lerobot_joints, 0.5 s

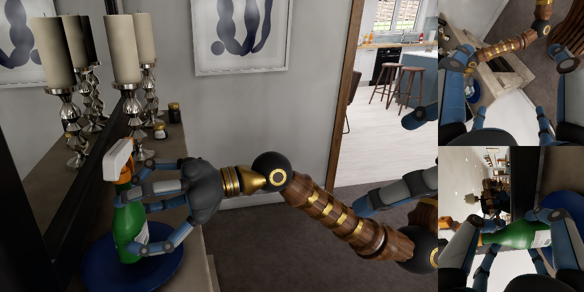R joints -36 43 36 95 -13 -46 -148, 992 -124 125, 99 0 -12, -9 72 -69, 84, tips 0 -29 177, 55 0 178, 0 75 178, -44 1 178. L joints 53 88 -56 113 -63 88 -117, 586 126 246, 1 -59 -81, -100 5 -5, 195, tips 0 110 179, 110 0 179, 0 -110 179, -110 0 179. Torso joints 393. Camera 893 340 443, -15 -90 -42, -98 18 -3
{"right_j1.pos": -35.6, "right_j2.pos": 42.7, "right_j3.pos": 36.3, "right_j4.pos": 95.4, "right_j5.pos": -12.9, "right_j6.pos": -46.2, "right_j7.pos": -147.8, "right_grip.pos": 43, "right_thumb_x.pos": 0.0, "right_thumb_y.pos": -28.9, "right_thumb_z.pos": 177.5, "right_index_x.pos": 54.6, "right_index_y.pos": -0.1, "right_index_z.pos": 178.3, "right_middle_x.pos": -0.4, "right_middle_y.pos": 74.8, "right_middle_z.pos": 178.4, "right_ring_x.pos": -44.2, "right_ring_y.pos": 0.5, "right_ring_z.pos": 177.6, "left_j1.pos": 53.1, "left_j2.pos": 88.0, "left_j3.pos": -56.2, "left_j4.pos": 112.5, "left_j5.pos": -62.8, "left_j6.pos": 88.4, "left_j7.pos": -117.2, "left_grip.pos": 100, "left_thumb_x.pos": 0.0, "left_thumb_y.pos": 109.8, "left_thumb_z.pos": 178.8, "left_index_x.pos": 109.9, "left_index_y.pos": 0.0, "left_index_z.pos": 178.8, "left_middle_x.pos": 0.0, "left_middle_y.pos": -109.9, "left_middle_z.pos": 178.8, "left_ring_x.pos": -109.9, "left_ring_y.pos": 0.0, "left_ring_z.pos": 178.8, "t1.pos": 392.7}

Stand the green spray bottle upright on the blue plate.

{"right_j1.pos": -36.4, "right_j2.pos": 42.0, "right_j3.pos": 37.1, "right_j4.pos": 95.1, "right_j5.pos": -12.9, "right_j6.pos": -45.0, "right_j7.pos": -147.6, "right_grip.pos": 35, "right_thumb_x.pos": -1.0, "right_thumb_y.pos": -20.6, "right_thumb_z.pos": 173.7, "right_index_x.pos": 37.5, "right_index_y.pos": 8.2, "right_index_z.pos": 173.3, "right_middle_x.pos": 7.8, "right_middle_y.pos": 59.2, "right_middle_z.pos": 176.5, "right_ring_x.pos": -30.3, "right_ring_y.pos": -9.8, "right_ring_z.pos": 172.7, "left_j1.pos": 53.1, "left_j2.pos": 88.0, "left_j3.pos": -56.2, "left_j4.pos": 112.6, "left_j5.pos": -62.8, "left_j6.pos": 88.4, "left_j7.pos": -117.2, "left_grip.pos": 100, "left_thumb_x.pos": 0.0, "left_thumb_y.pos": 109.8, "left_thumb_z.pos": 178.8, "left_index_x.pos": 109.9, "left_index_y.pos": 0.0, "left_index_z.pos": 178.8, "left_middle_x.pos": 0.0, "left_middle_y.pos": -109.9, "left_middle_z.pos": 178.8, "left_ring_x.pos": -109.9, "left_ring_y.pos": 0.0, "left_ring_z.pos": 178.8, "t1.pos": 393.0}
